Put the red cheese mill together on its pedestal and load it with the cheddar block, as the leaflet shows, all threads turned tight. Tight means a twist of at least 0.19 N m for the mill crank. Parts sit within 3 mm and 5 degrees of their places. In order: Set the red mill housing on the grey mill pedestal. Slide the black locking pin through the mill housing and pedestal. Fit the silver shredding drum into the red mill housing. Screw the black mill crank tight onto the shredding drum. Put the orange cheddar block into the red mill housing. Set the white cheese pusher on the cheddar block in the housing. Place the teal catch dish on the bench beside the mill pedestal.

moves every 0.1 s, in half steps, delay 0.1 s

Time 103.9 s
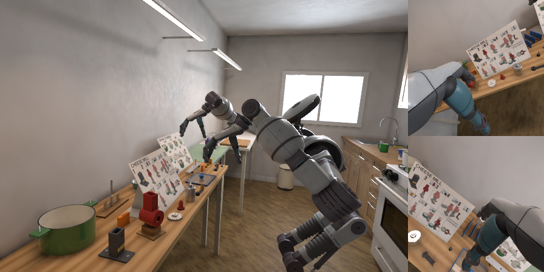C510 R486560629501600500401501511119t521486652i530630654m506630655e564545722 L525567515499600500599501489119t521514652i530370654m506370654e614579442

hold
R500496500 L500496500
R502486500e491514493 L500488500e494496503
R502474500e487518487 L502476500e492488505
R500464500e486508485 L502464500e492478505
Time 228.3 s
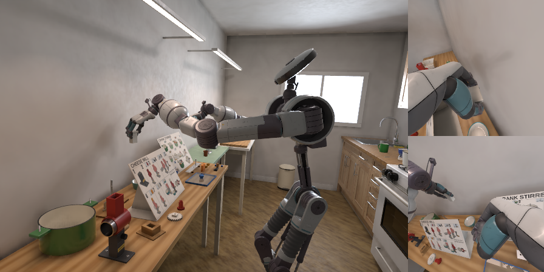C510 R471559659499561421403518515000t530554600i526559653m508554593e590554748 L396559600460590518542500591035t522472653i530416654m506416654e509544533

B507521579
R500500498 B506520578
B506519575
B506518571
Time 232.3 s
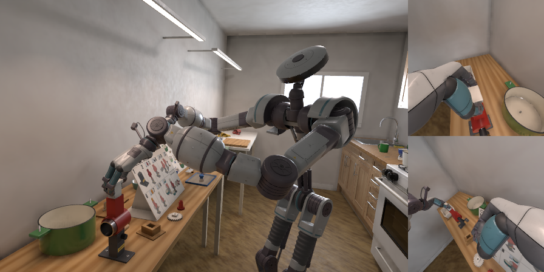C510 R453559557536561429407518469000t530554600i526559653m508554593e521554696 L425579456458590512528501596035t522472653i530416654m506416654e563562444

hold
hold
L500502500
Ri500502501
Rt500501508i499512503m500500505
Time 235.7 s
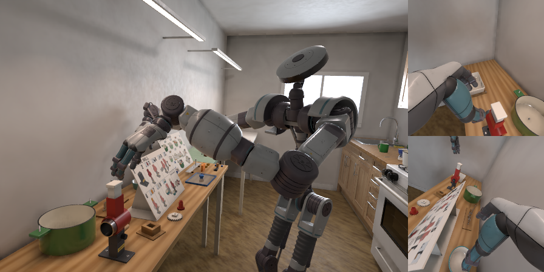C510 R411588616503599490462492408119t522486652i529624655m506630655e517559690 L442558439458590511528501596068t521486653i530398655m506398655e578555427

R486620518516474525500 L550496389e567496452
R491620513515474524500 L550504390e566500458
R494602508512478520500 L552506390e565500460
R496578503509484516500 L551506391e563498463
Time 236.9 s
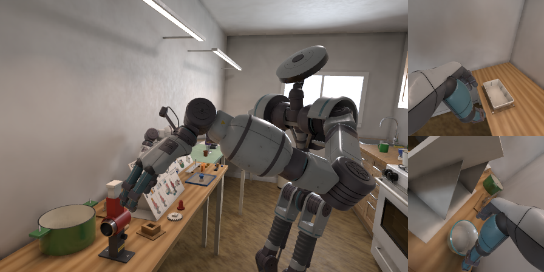C510 R407623620479598502488499401119t522486652i529624655m506630655e520568688 L462559395458590512528501596068t521486653i530398655m506398655e601554412

R522516501
R520528501
R510536503
R501536503
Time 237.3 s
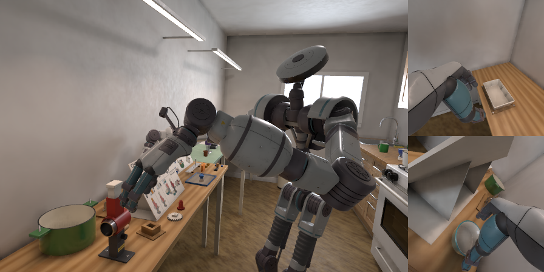C510 R410626620479598502488500401119t522486652i529624655m506630655e522569690 L462559395458590512528501596068t521486653i530398655m506398655e601554412

R497534501
R494528499
R496526500
R496520500
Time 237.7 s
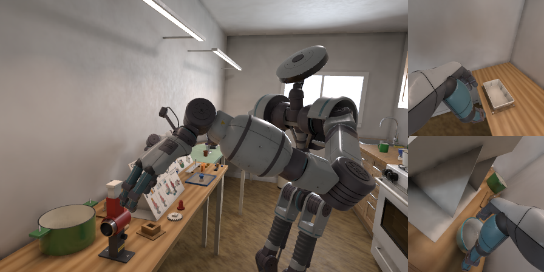C510 R410634621480598502488499401119t522486652i529625655m506630655e523573688 L462559395458590511528501596068t521486653i530398655m506398655e601554412

R497516501i501506498
R497510501i501507498
Ri501507498
Ri500503499
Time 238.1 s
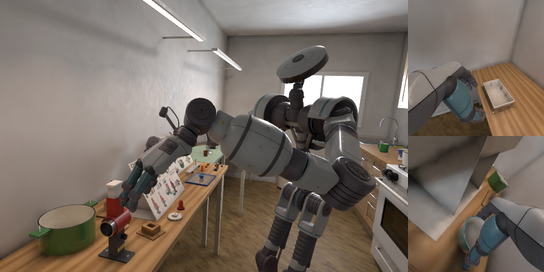C510 R409636621479598502488499401119t522486652i530628654m506630655e522574687 L462559395458590511528501596068t521486653i530398655m506398655e601554412

hold
Ri500499500
hold
hold
R501500498
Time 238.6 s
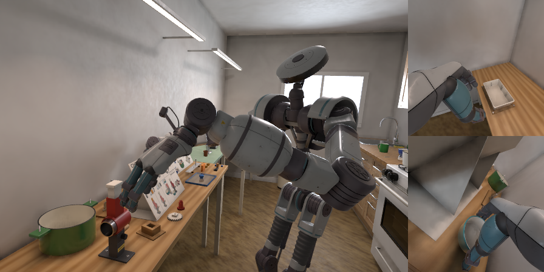C510 R409636621479598502488500401119t522486652i530630653m506630655e522574687 L462559395458590512528501596068t521486653i530398655m506398655e601554412

hold
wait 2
Rt500503501i500492502m500497500
Rt500507502i500490502m500493500
Rt500509501m500490500
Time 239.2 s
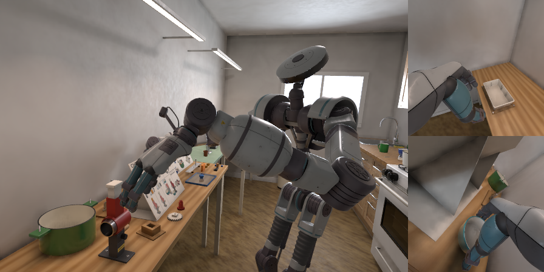C510 R409636621479598502488500401119t522488652i530625654m506628655e522574687 L462559395458590512528501596068t521486653i530398655m506398655e601554412

Rt499506501i500496500m500490500
Rt499503500i500497500m500495500
Rt499499500i500497500m500501500
Rt500505501i500499500m500499500
Rt500514502i499495501m500496500
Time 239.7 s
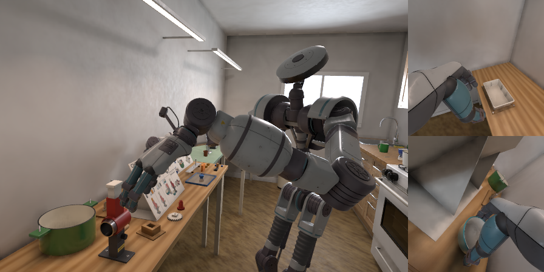C510 R409637621479598502488500401105t521494654i530618655m506621655e522574687 L462559395458590512528501596068t521486653i530398655m506398655e601554412

Rt501522502i499490501m500492500
R500500500t500521502i499487502m500491500
Ri500486501m500490500
hold
R500498500
R500492500i499488501
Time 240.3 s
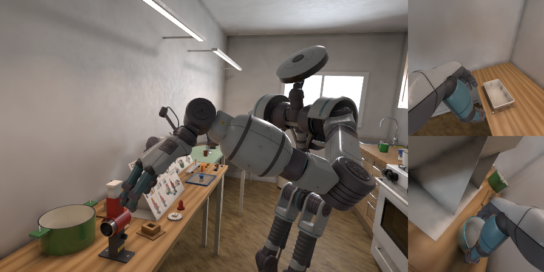C510 R409637621479598502488500401100t522498654i530617655m506620654e522574687 L462559395458590512528501596068t521486653i530398655m506398655e601554412

R500480500
R500466500
R500458500
R500458500
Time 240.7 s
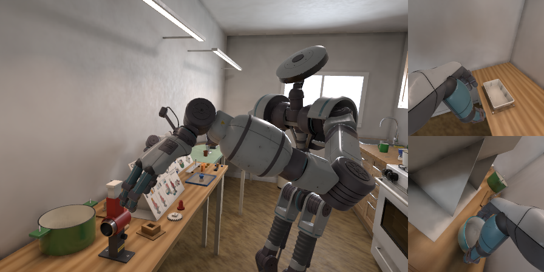C510 R409632620479598502488499401100t522498654i530617655m505620654e522571688 L462559395458590511528501596068t521486653i530398655m506398655e601554412

R502470501
R502486501
hold
hold
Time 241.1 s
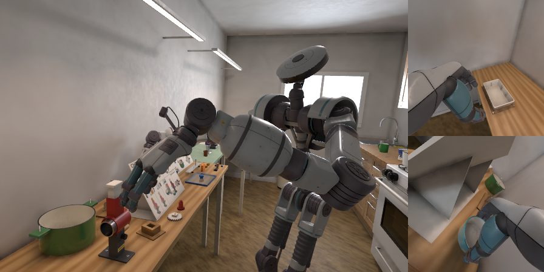C510 R409627621479598502488500401100t522498654i530617655m505620654e522570689 L462559395458590512528501596068t521486653i530398655m506398655e601555412

hold
R500468500
R502436501
R504402502
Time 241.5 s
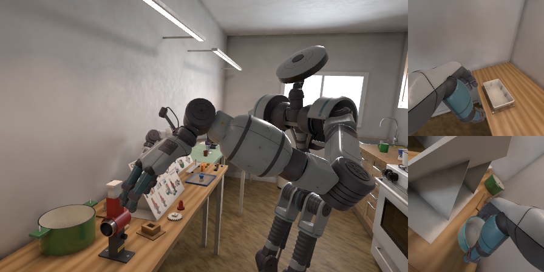C510 R409620621479598502488500401100t522498654i530617655m505620654e522567690 L462559395458590511528501596068t521486653i530398655m506398655e601554412

R507388504e492450519
R509378505t498519501m501491500e492446519
R511378506e493450517
R511382508e492456514
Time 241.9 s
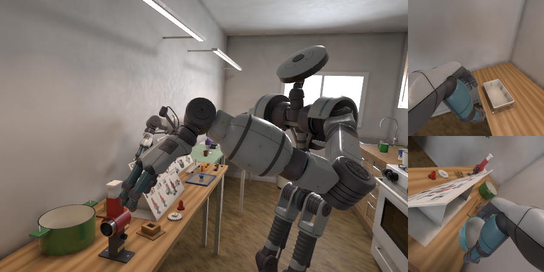C510 R411595622479598502488500401100t521498654i530617655m506620654e521556695 L462559395458590511528501596068t521486653i530398655m506398655e601554413

R513382509e492456511
R516378508
R519380510
R523400512
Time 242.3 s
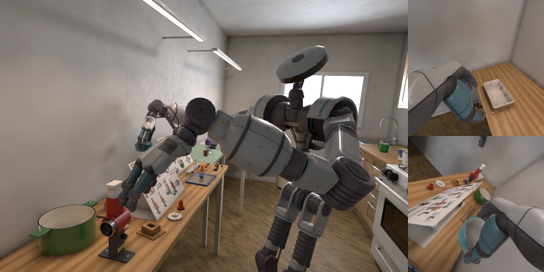C510 R414570623479598502488499401100t521498654i530617655m506620654e520547697 L462559395458590511528501596068t521486653i530398655m506398655e601554412

R523422512
R513454509
hold
R500500500t501519502
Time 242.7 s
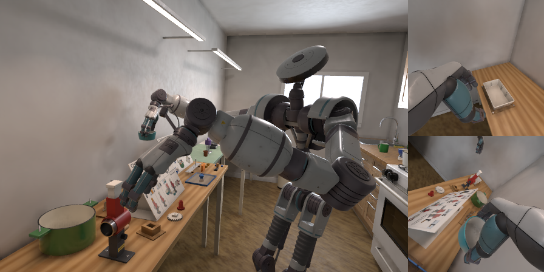C510 R418559625479598502488499401100t521498654i530617655m506620654e520544699 L462559395458590512528501596068t521486653i530398655m506398655e601555412

hold
B501501500
B504505500
B511512500
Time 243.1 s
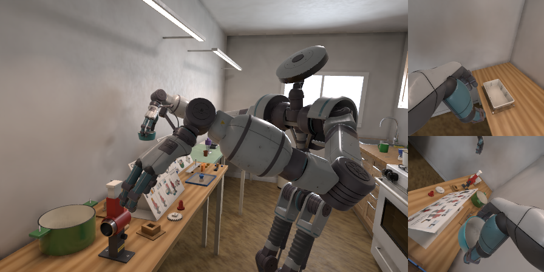C510 R417559625479598502488499401100t521498654i530617655m506620654e520544698 L462558395458590511528501596068t521486653i530398655m506398655e601555411

B520520500
B526526500
R494500486503500499500 B529530501
R498500492 B529530501
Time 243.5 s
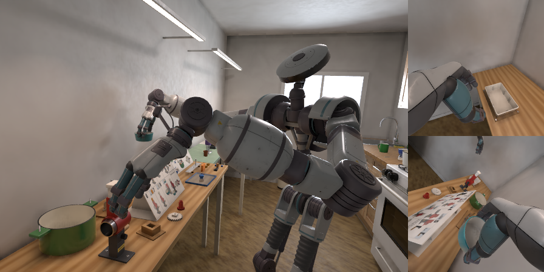C510 R413559610480598502488499401100t521498654i530617655m506620654e516544684 L458559380458590511528501596068t521486653i530398655m506398655e597555398

B526526500
B519520500
B511512500
hold
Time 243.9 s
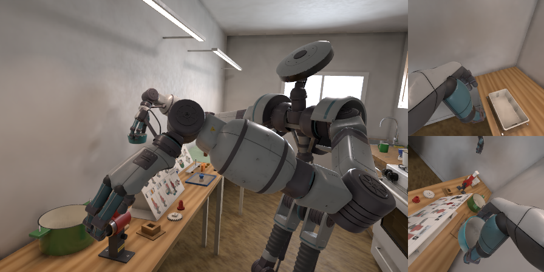C510 R410559597480598503488500401100t521498654i530617655m506620654e512544673 L455560367458590512528500596068t521486653i530398655m506398655e594554387

hold
hold
hold
hold
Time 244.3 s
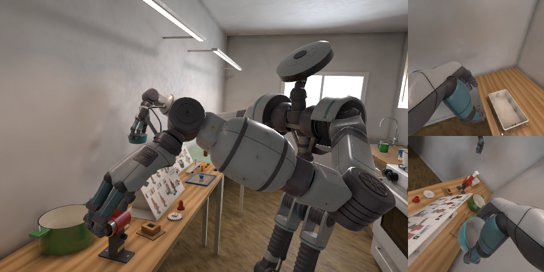C510 R410559599480598502488500401100t521498654i530617655m506620654e512544672 L455558369458590511528501596068t521486653i530398655m506398655e593554386

hold
hold
hold
hold
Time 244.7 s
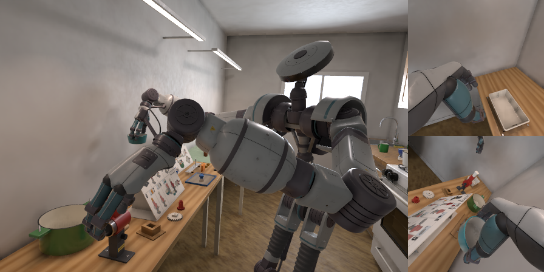C510 R410559598480598502488500401100t521498654i530617655m506620654e512544672 L455559368458590512528501596068t521486653i530398655m506398655e593555386

hold
R531498485500506500500
R561498467500512500500
R588498445500518500500
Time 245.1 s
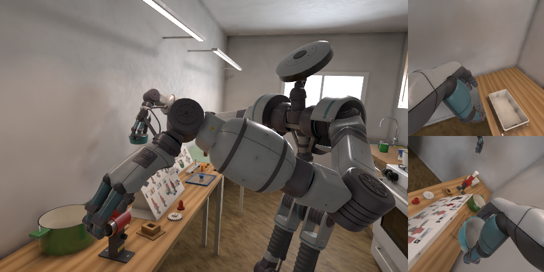C510 R414559596480598503485500401100t521498654i530617655m506620654e514543673 L454559368458590511528501596068t521486653i530398655m506398655e593555386

R604504429500520500500
R605510414497522501500
R598514405497522501500
R589518398496522498500
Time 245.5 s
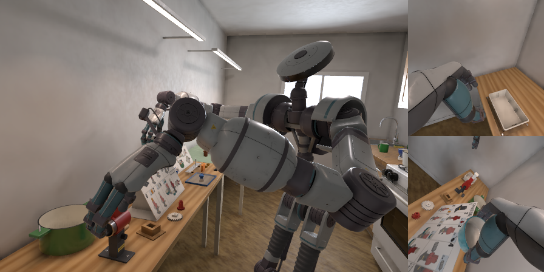C510 R434561581480598507470501405100t522498654i530617655m506620654e524527684 L455559368458590511528501596068t521486653i530398655m506398655e593554386

R582522394496522498500
R574522392498522499500
R570522390497522501500
R564522385497522501500
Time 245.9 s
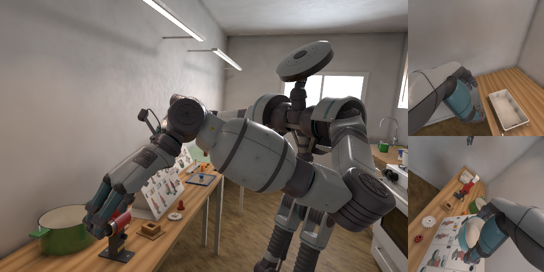C510 R453566556482598509452500412100t522498654i530617655m506620654e516546674 L454559368458590511528501596068t521486653i530398655m506398655e593555386

R561526383498522499500
R553528381500522500500
R545532379500522500500
R539532376500522500500
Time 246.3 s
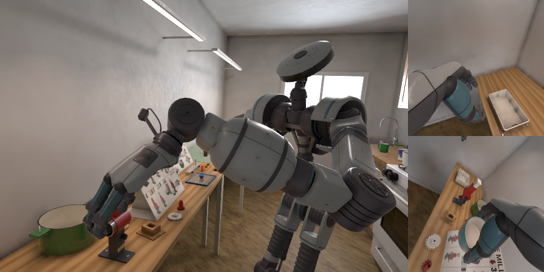C510 R464572534484598511440499420100t522498654i530617655m506620654e504562656 L455559368458590511528501596068t521486653i530398655m506398655e593554386

R537534377500522500500
R530536376500522500500
R524540375500522500500
R515542374500522500500
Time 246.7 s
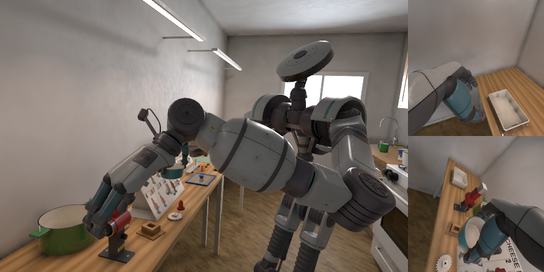C510 R471581504487598514425500433100t522498654i530617655m506620654e491580615 L455559368458590511528501596068t521486653i530398655m506398655e593554386

R508542375500522500500e487530359
R501544376499522502500e495522366
R494546376499522502500e504518370
R486550379500522500500e510514376
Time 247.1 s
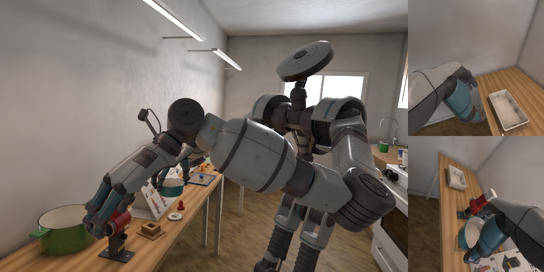C510 R472590477490598516415500447100t522498654i530617655m506620654e490586585 L455559368458590511528501596068t521486653i530398655m506398655e593554386

R478552379500522500500e514510381
R466554382499522502500e518504387
R457554386499522502500e519500392
R444554393499520502500e521492398
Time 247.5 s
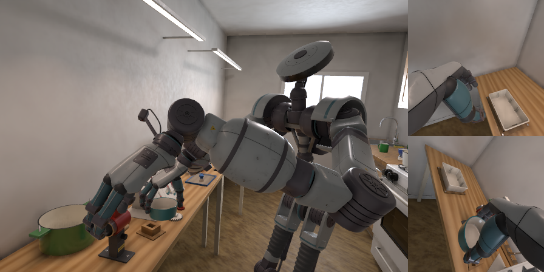C510 R466600452493598519407500463100t522498654i530617655m506620654e493586559 L455559368458590511528501596068t521486653i530398655m506398655e593554386

R434558399499520502500e522486403
R421560410497522501500e522480408
R410560422497522501500e520474411
R397562438497522501500e519468417
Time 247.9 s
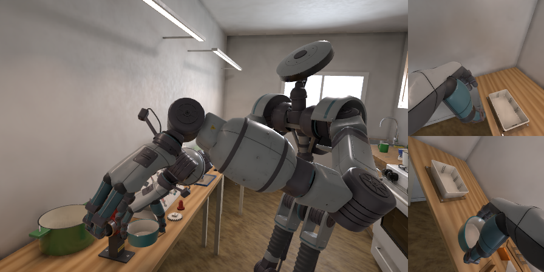C510 R453611433496598520403501477100t522498654i530617655m506620654e497583543 L455559368458590511528501596068t521486653i530398655m506398655e593554386

R387560453496522503500e518460421
R382560480496522503500e513456434
R384564504498520504500e500446450
R406560527498518504500e487452477
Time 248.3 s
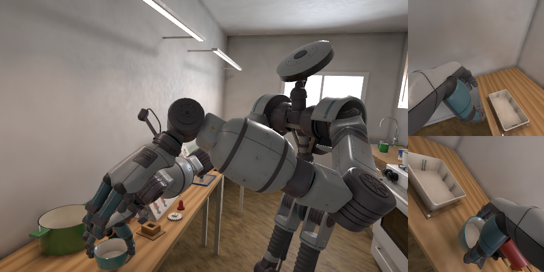C510 R428625425500598521400501495100t522498654i530617655m506620654e501570521 L455559368458590511528501596068t521486653i530398655m506398655e593554386

R436548538496514503500e481470501
R463532535497510501500e483488516
R484516521e486494513
hold
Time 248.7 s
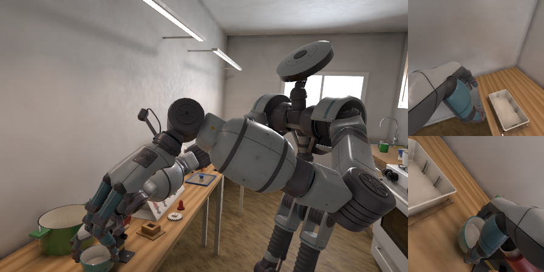C510 R419632431500598520400500503100t522498654i530617655m506620654e499566522 L454559368458590511528501596068t521486653i530398655m506398655e593555386

hold
R499500502
hold
hold
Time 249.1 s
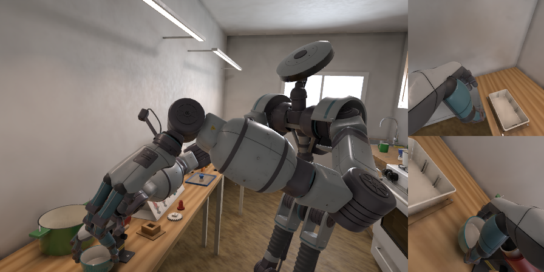C510 R419632431500598520400500503100t522498654i530617655m506620654e498566522 L455559368458590512528501596068t521486653i530398655m506398655e593555386

hold
hold
R500498500
hold
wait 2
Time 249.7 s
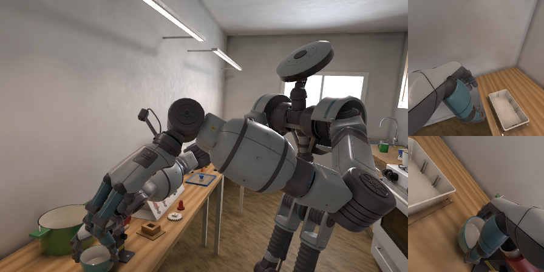C510 R419632431500598520400500503100t522498654i530617655m506620654e498565522 L455559368458590511528501596068t521486653i530398655m506398655e593555386

R503508506
R506518510
R506522510
R504516505
R502514501
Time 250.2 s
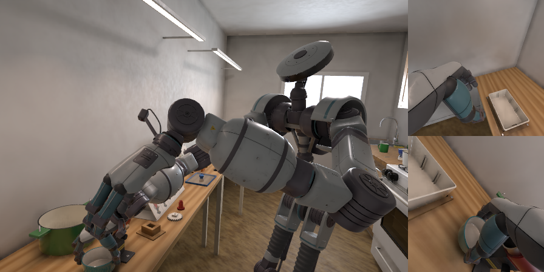C510 R419636433500598520400500503100t522498654i530617655m506620654e498568524 L455559368458590511528501596068t521486653i530398655m506398655e593555386

R503514499
hold
hold
R499504502
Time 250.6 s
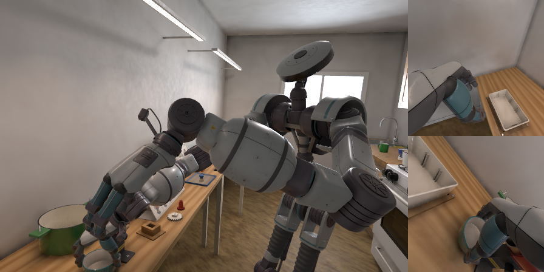C510 R420637433500598520400499503100t522498654i530617655m506620654e499569524 L455559368458590511528501596068t521486653i530398655m506398655e593554386

hold
hold
R496502503
R496500503
R496498503
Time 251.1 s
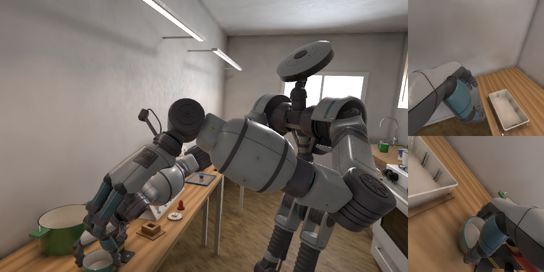C510 R420637433500598520400500503100t522498654i530617655m506620654e499569524 L455559368458590511528501596068t521486653i530398655m506398655e593555386

hold
hold
hold
hold
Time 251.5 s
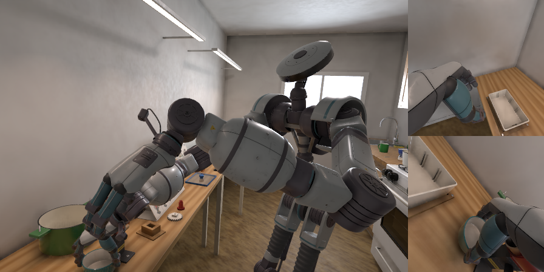C510 R419637433500598520400500503100t522498654i530617655m506620654e499568524 L455559368458590511528501596068t521486653i530398655m506398655e593555386

hold
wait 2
R502502501
hold
hold
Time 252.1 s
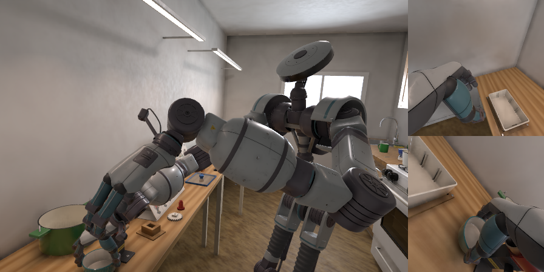C510 R419637433500598520400500503100t522498654i530617655m506620654e499569524 L455559368458590511528501596068t521486653i530398655m506398655e593554386

hold
Rt500509501i500494501m500495500
Rt500501500i500500501m500499500
Rt500499500i500501500m500501500
hold
Rt500500501i500501500m500501500
Rt500500501m500501500
Rt500496500i500505500m500506500
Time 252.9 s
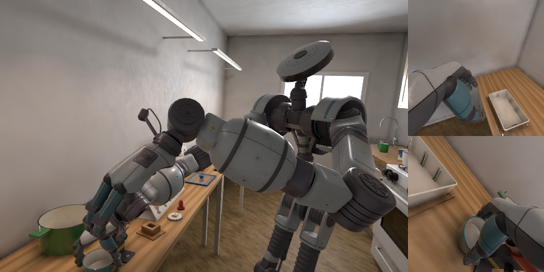C510 R420637433500598520400500503106t521494654i530619655m506621654e499569524 L455559368458590511528501596068t521486653i530398655m506398655e593555386

Rt500492498i499506500m500510500
Rt500492498i500508499m500508500
Rt500495499i500506499m500503500
Ri500503499
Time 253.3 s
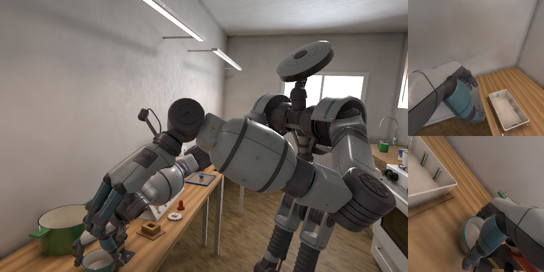C510 R419637433500598520400500503119t521486652i530628654m505631654e499569524 L455559368458590511528501596068t521486653i530398655m506398655e593555386

hold
hold
hold
R500484496
R500466491
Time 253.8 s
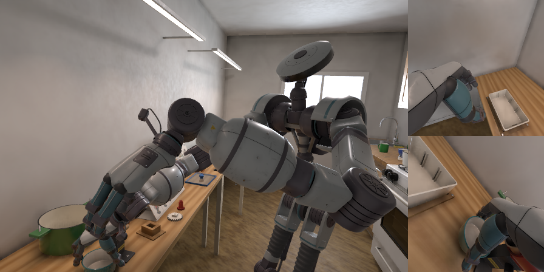C510 R420637433500598520400500503119t522486651i530630654m505631654e498568524 L455559368458590511528501596068t521486653i530398655m506398655e593555386

R499446488
R505436487
R526420482e486470501
R550412479e486474506
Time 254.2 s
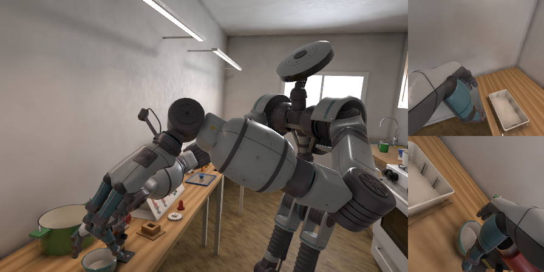C510 R420627431500598520400500503119t522486651i530630654m505631654e497565524 L455559368458590511528501596068t521486653i530398655m506398655e593554386

R562424481501500498500e490486506
R562448486e495496502
R541474490
R516488495
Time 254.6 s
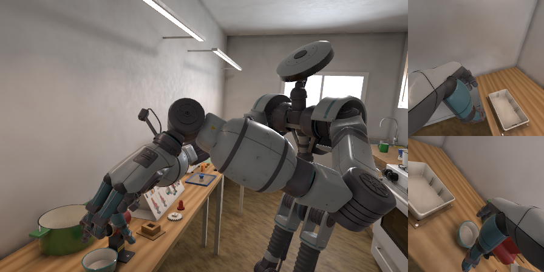C510 R433611426500598519400500503119t522486651i530630654m505630654e495562525 L455559368458590512528501596068t521486653i530398655m506398655e593555386

R503498499
hold
hold
hold
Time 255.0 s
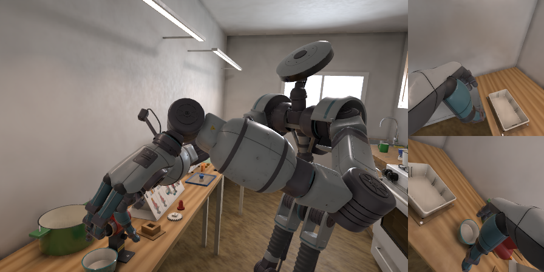C510 R434610426501598520400500503119t522486651i530630654m505631654e495562525 L455559368458590511528501596068t521486653i530398655m506398655e593555386

hold
hold
hold
hold
